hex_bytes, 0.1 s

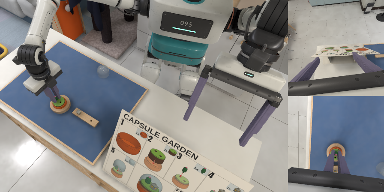R -326 777 441, -1 100 -1, 52 1 85, 13. L 196 455 191, -22 87 -45, -90 0 44, 128. Base. Camera 843, 5 86 51, 100 -6 0

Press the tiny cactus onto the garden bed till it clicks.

7FE8077F87F67FE7FFBCE800800800800800800000800800800
